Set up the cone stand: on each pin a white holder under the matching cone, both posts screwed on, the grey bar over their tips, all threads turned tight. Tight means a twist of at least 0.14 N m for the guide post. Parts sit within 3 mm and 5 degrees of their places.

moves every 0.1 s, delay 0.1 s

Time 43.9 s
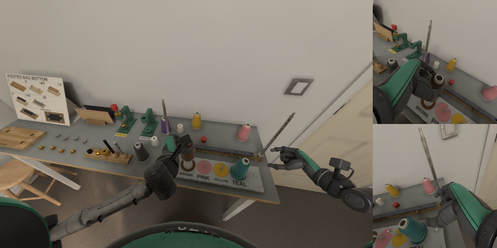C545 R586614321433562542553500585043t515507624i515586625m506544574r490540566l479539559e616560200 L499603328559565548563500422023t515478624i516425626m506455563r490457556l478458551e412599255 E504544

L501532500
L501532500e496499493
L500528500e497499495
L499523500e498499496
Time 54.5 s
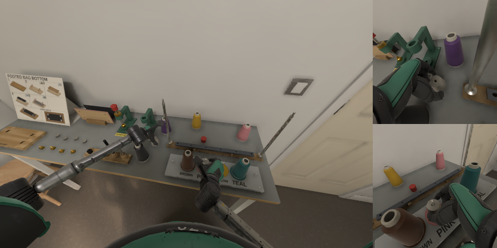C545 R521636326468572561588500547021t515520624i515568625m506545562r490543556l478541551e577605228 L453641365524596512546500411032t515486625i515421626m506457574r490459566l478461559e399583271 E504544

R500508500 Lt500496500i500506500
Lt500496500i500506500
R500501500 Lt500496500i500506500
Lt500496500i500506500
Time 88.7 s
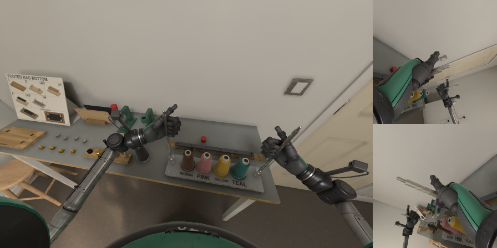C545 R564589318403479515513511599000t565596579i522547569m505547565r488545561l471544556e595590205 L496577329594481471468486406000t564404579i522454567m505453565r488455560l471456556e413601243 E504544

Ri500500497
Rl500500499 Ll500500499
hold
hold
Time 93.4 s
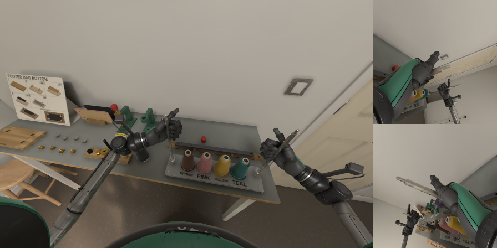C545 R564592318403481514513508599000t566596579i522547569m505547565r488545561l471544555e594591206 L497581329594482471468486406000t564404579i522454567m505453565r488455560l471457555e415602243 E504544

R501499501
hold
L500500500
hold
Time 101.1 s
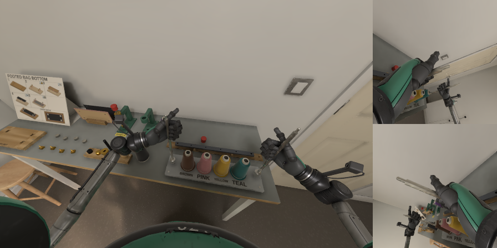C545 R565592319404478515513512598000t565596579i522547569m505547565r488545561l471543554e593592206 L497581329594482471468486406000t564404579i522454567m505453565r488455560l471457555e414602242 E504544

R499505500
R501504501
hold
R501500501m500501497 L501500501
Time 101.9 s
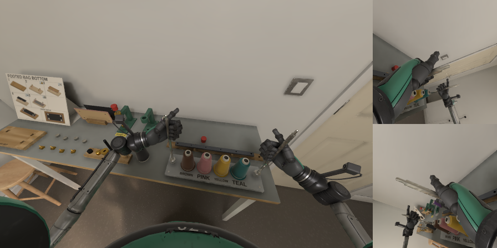C545 R564593319404479516513512598000t565596579i522546569m505547565r488545561l471543554e593592206 L497581329594482471468486406000t564404579i522454567m505453565r488455560l471457555e414602242 E504544

hold
R502500503500505501500r500501498 L500500498500505500500
R503500505500510501500 L499500496500511500500
R504501507500515501500 L498500494500516501500
R504501508500518501500l500500499 L497500493500519501500
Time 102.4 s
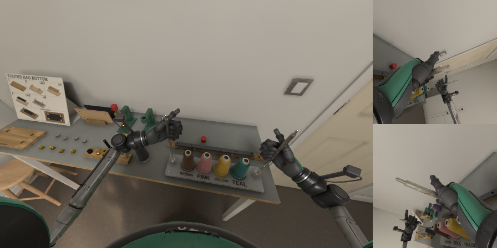C545 R565593321407479528526512596000t565596579i522546569m505547565r488545560l471543554e588593202 L497581327589482458455486412000t564404579i522454567m505453565r488455560l471457555e414601247 E504544

R505501508500519501500 L497500493500520501500
R505501508500519501500 L496500494500519501500
R506501508501520501500i500500497r500501498 L496500494500519501500
R506501508501520501500 L495500494500520501500
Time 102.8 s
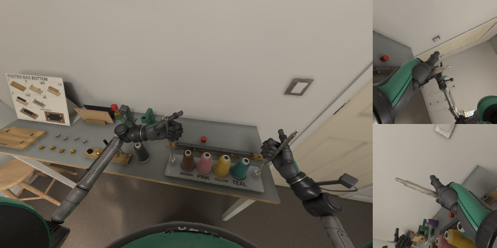C545 R567593325419479554553512584000t565596579i522546568m505547565r488545560l471543554e576595197 L494581323573482434432486428000t564404579i522454567m505453565r488455560l471457555e414599258 E504544

R506501507500519501500 L495500495500519501500
R506501506500516501500i501501496m500501497r500501497l500501499 L495500495500517501500
R504498505501510501500 L497497497500510501500
R503495503 L499495499
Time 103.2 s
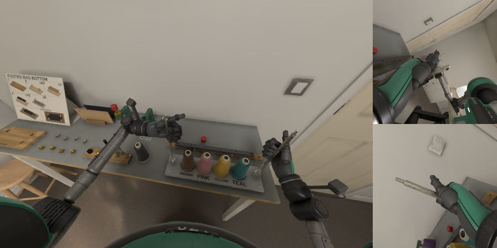C545 R569593328433479571571512570000t565596579i523545568m505547565r488544560l471543553e565597195 L491581320556481419417486446000t564404579i522454567m505453565r488455560l471457555e416597267 E504544

Ri500501496 L500494500
R501495501 Ll500500499
Rm501501497
L500495500501499501500
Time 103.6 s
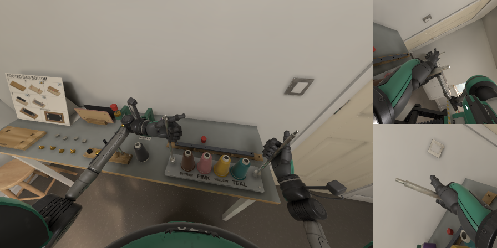C545 R569593328434479572572513569000t565596579i522545568m505546565r488544559l471543553e564597195 L491581320555480419417486447000t564404579i522454567m504453565r488455560l471457554e416597267 E504544

hold
R501496501501499501500i500501497m500501497r500501498l500500499 L500496499r500500498
R500499500i500502505m500501506r500500507l500499504e503500501 L500497499i500500504m501499506r500501504l500501504
R498502499i500511521m500510527r500508527l500505519 L501499498i500490522m501491527r500493527l500495521
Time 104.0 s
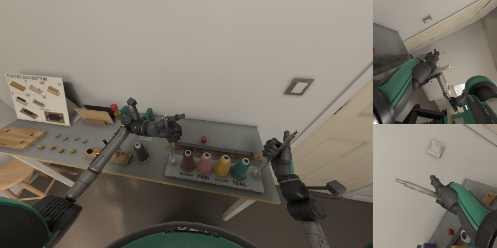C545 R570593328435478573572513568000t565596579i522545568m505546565r488544560l471542553e564597195 L491581320555480419417486446000t564404579i522454568m504453565r488455560l471457554e416597267 E504544

R493502500i500521528m500522537r500520537l499513529 L502499493i501481529m500479537r500481536l499488527
R487501501i500521523r499519528l498517526 L504501488r499481529l498483524
R485500500 L507501487i500488510
R484500498t499500501i501507504m500509505r500508505l499507504 L511501486i500492504m500491505r500492505
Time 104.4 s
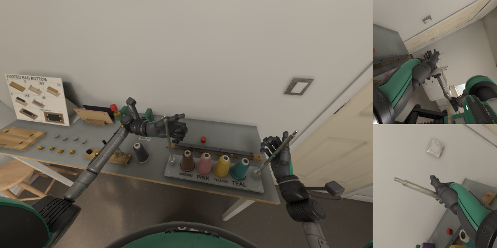C545 R568594327434480572571512569000t565596579i522567598m505567602r488562597l470557585e564596194 L491580319556481419417486446000t564404579i523435597m505433602r488438597l470443585e415597266 E504544

R483499496 L513501486l500498501
R483499495 L513501486t500501501
R484499493 L514500486
R485499491t499500502 L515500486
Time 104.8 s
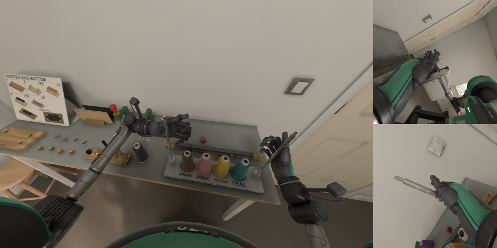C545 R567594325432480570570511571000t565596579i523570600m505572605r488567600l470559585e564596192 L494580319556483419417486446000t564405580i522430599m505428605r488433600l470441586e416597266 E504544

R485499491 L515500485
R485499492t498500502 L515500484
R486499493t499499502 L515500484
R487499491t498499502l500500501 L514500486t500499500
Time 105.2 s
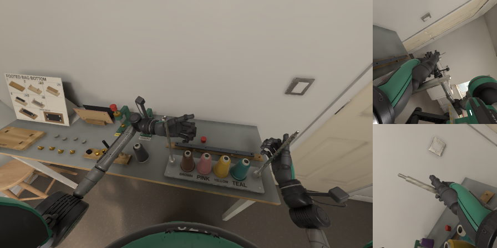C545 R567594323432481570570510571000t566596580i523570600m505572605r488567600l469560586e562595190 L499581319554484418416486447000t564405580i522430599m505428605r488433600l470441586e419597268 E504544

R493498489 L508500496
R501498492501502505500t499499501l500499500 L499500506
R508499508500501504500t499500500 L481501509498494499500
R513499527499500503500t500501499 L466502507498492500500
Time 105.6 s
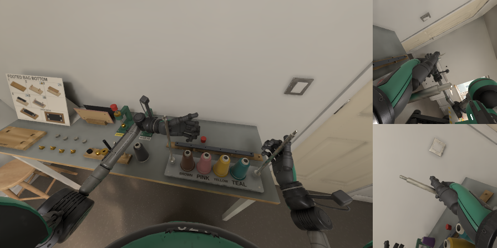C545 R568594323431478569569510572000t564595581i523570600m505572605r488567600l469560586e561595192 L501580322555482418416487447000t564404580i522430599m505428605r488433600l470441586e422598272 E504544

R513499538499499502500 L462502502499491500500
R508500538500498502500 L467501495499491500500
R495500526500498501500e519506522 L481500487499492500500
R483499512499498500500e510502510 L495500482500493500500
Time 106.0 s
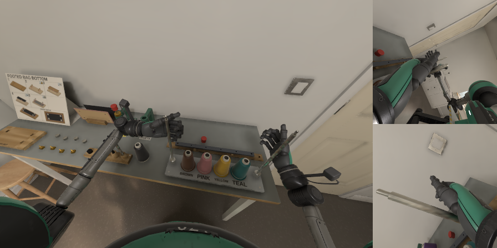C545 R572594337429477567566512574000t564596580i523570600m505572605r488567600l470560586e572600203 L487581321565482427424486436000t564404580i522430599m505428605r488433600l470440586e413597262 E504544

R483498499e501499499 L504500484l500501500
R485497492e493499495 L508499487
R486496488e486501493 L512499488t501500500l500503500
R486497486e483500489 L513499488l500503500
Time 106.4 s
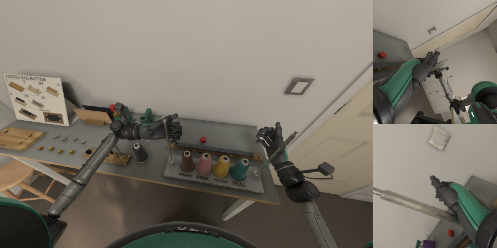C545 R568595336426480564563511577000t564596580i523570600m505572605r488567600l469560586e575599203 L489581319569484429427488433000t565404580i522430599m505428605r488433600l470439586e411598256 E504544

R486497483e481499487 L513499488
R486497482e479497484 L514499489t499500500
R485498481499506505500e478497483 L516499489t498500500
R484498481e477496482 L516499489
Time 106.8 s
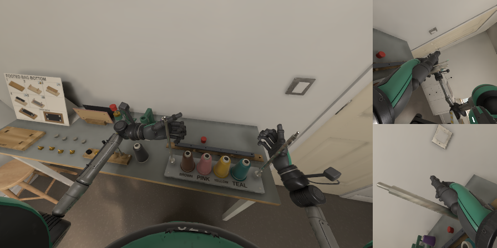C545 R568594332423480561560509579000t564596580i523570600m505572605r488567600l469560586e573599200 L493581320569483430428486432000t565404579i522430599m505428605r488433600l470441586e413599257 E504544

R483498482t501500499e476496482 L516498488t498501501l500499500
R483498484 L515498488
R484497488 L512498487
Rt501499500 L510497486t499500500
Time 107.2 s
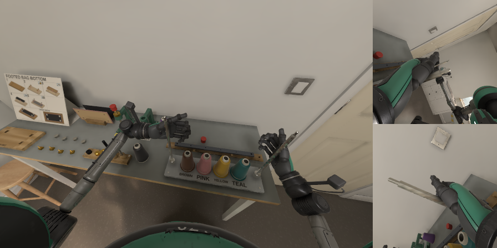C545 R567595328424480562562510578000t564597579i523570600m505572605r488567600l469560586e571597196 L496582321569483429427486433000t562404580i522430599m505428605r488433600l470440586e415599260 E504544

L508497486t501501501
Rt501498501 Lt502501501
hold
R485496495 Lt500499500
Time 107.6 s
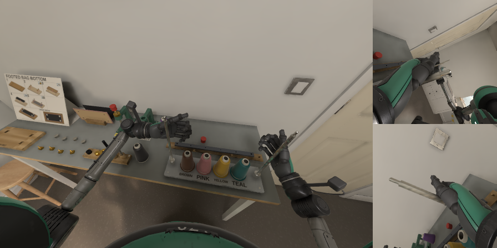C545 R567595328425480563563511577000t563596579i523570600m505572605r488567600l470560586e570597196 L496582321568483429427486433000t563405580i522430599m505428605r488433600l470440586e415599260 E504544

R485496492 L510497487t501500500
R486496488 L514497489
R487497485t501499501 L517498489
R487497484 L518498488
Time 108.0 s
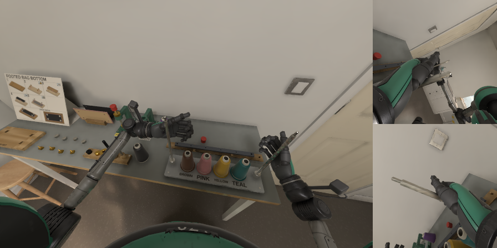C545 R567595325426479564563512577000t563596579i523570600m505572605r488567600l469560586e568596193 L499582322568484429427486433000t564404580i522430599m505428605r488433600l470440586e417599261 E504544

R487497484t502498502 L518497488
R488497485 L516497490
R497497487t502498501 L510497499
R505497491 L500498507
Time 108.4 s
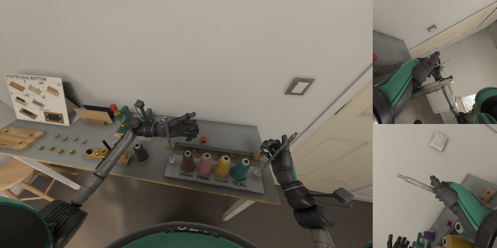C545 R567595321426479564563510577000t565595580i523570600m505572605r488567600l469561586e564595191 L504581323567483428426486435000t564404580i522430599m505428605r488433600l470440586e420599264 E504544

R510497507499502503500t501500500 L481499507498494499500
R512498527499500502500t499501499 L465500502499492499500
R510499540499498501500e532512532 L462501495499492500500e473497473
R504500539499498501500e529509532 L468501490499492500500
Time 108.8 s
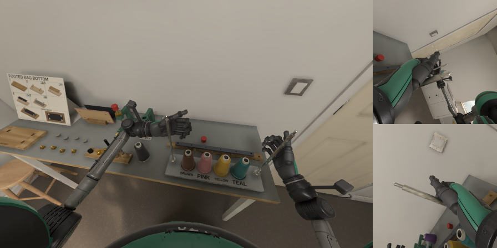C544 R571594329426477563562512577000t565595580i523570600m505572605r488567600l469560586e570597197 L495581326572482433431486429000t564404580i522430599m505428605r488433600l470440586e418599263 E504544

R492500526500498500500e517505522 L484500485500492500500
R483500511500497500500e506503510 L499499482500493499500
R485499498 L507499486
R489498491 L511498489
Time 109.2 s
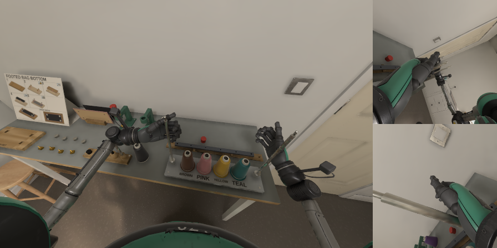C545 R568595337423478560559513580000t564595580i523570600m505572605r488567600l469560586e578599205 L489581321579483441439488421000t564404580i522430599m505428605r488433600l469438586e409599249 E504544

R490498489 L513498490l500503499
R490498486 L514498490497500499500l500503499
R490498484 L514498491
R490498483 L513498492l500502500
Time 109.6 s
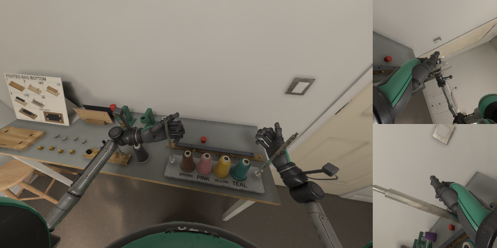C545 R567594334420479556556510582000t564595580i523570600m505572605r488567600l469560586e578599204 L492581321580483442440487421000t565404580i522430599m505428605r488433600l469441585e410599249 E504544

R489499482t499501500 L515498492
R488499482 L517498493
R488499484 L517499492l500499500
R488499485t501500500 L517499492t498500501
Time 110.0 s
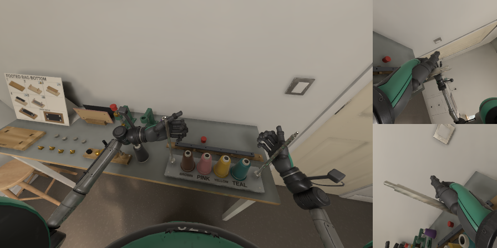C545 R567595330419480556555509583000t563596580i523570600m505572605r488567600l469560586e576598201 L495581323580482443440486421000t565405579i522430599m505428605r488433600l469442586e412600251 E504544

R487498485 L516498492
R487498485 L517498492l500499500
R487498485 L518498492
R487498486 L518498492
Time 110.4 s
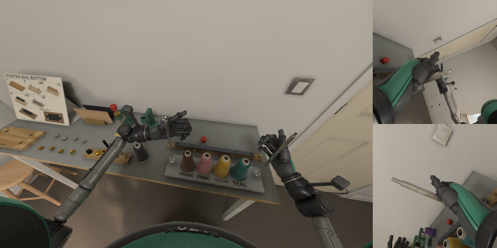C545 R567595326421479557556511582000t564596579i523570600m505572605r488567600l469560586e574596197 L499582325580483442440486421000t564404580i522430599m505428605r488433600l469441586e414600255 E504544

R488498486t501499501 L519498491
R489498485 L518497490
R489498484 L518497490
R490498485t500499501 L517498492t501499500
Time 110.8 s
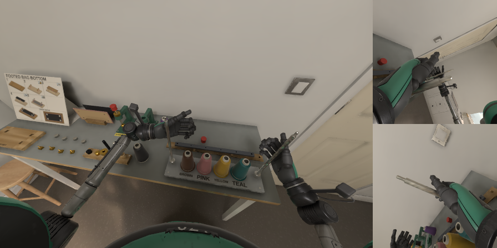C545 R566595322421480558557511581000t565596579i523570600m505572605r488567600l469560586e571595193 L503582326579484441439486422000t563405580i522430599m505428605r488433600l469440586e417600257 E504544

R498498488t501498501 L510498500
R506498492t501498501 L498498507
R510498508499502503500t500499500e512502508 L479498504498494498500
R510498528499500502500t499501500 L465500496499492499500
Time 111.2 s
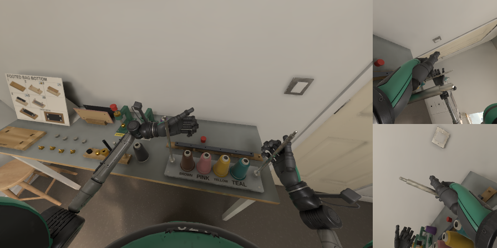C545 R568595321422478558557511581000t565594580i523570600m505572605r488567600l469560586e568594193 L503581329579482441439487422000t564404580i522430599m505428605r488433600l469440586e419600262 E504544

R506500540499498501500 L464501489499492500500
R501501539499498501500 L471500484499492500500
R491500525499497500500 L487500482500493499500
R482499509t500500499 L502499482500493499500
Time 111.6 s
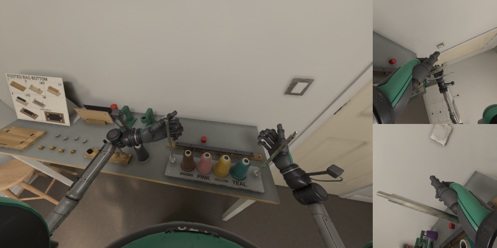C545 R569595335420477555554512583000t564595580i523570600m505572605r488567600l469560586e578599205 L491582324586482452449485415000t564404580i522430599m505428605r488433600l469440586e411599248 E504544

R485499497500499500500 L509499488l500501500
R489498490 L512499491
R490498488 L514499492l500503500
R491498486500502502500 L515498493l500503500
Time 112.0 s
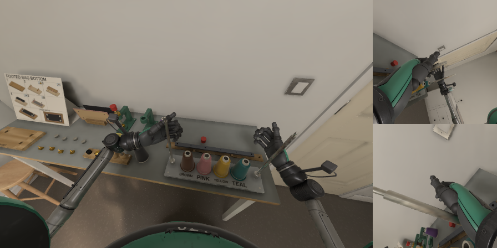C545 R566595335417479552551511586000t564595579i523570600m505572605r488567600l469560586e580599206 L492582322588484456454487412000t564404580i522430599m505428605r488433600l469439586e410600242 E504544

R492499484 L515498494t502501500
R491499482 L515498494l501502500
R491499482 L516498495t500501500
R490499483 L517498496
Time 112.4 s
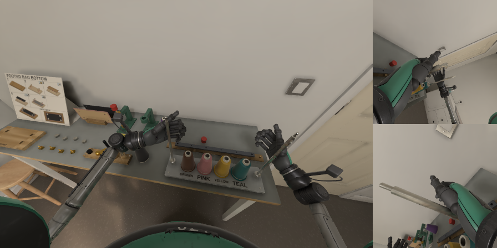C545 R566595331415479549548509587000t564595579i523570600m505572605r488567600l469560586e580598204 L495582324589483457455486412000t567405579i522430599m505428605r488433600l470442586e412600244 E504544

R489499484 L518498496l500499500
R489500483t500500501e486495480 L518498495t498501501
R489500483e485495481 L517498494t497500501l499498500
R489499484 L517498494
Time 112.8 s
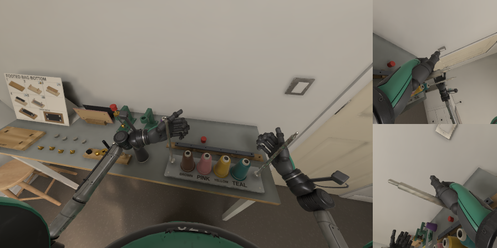C545 R566595327415480549549509587000t564596580i523570600m505572605r488567600l469560586e578596200 L498582327588482457454485412000t565405579i522430599m505428605r488433600l470441586e414601247 E504544

R489499485 L519498495t498500500
R489499485 L521498496t500501501
R489499484 L521497495t502501501
R490499483 L520497493t503501501
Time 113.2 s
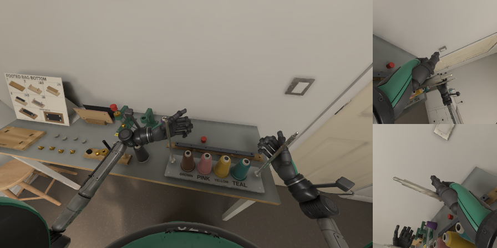C545 R566595322416479550549511586000t563597580i523570600m505572605r488567600l469560586e576595195 L502582329588484456454485413000t564406580i522430599m505428605r488433600l469440586e416601251 E504544

R490499482t502498501 L518497492
R492498483 L515497494t499499500
R503498493 L505498503t497498499
R515498499t502499500 L492498511t498498499
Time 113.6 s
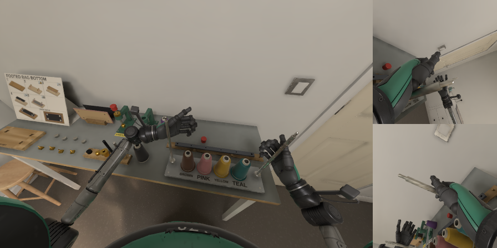C545 R566595320416479551550510586000t564596580i523570600m505572605r488567600l469561586e574594193 L506582330587484454452486414000t565406581i522430599m505428605r488433600l469440586e418602254 E504544

R529499502 L471498514
R537500506t500500499 L456499514
R540502504e517499508 L451501517
R541505498 L452501519
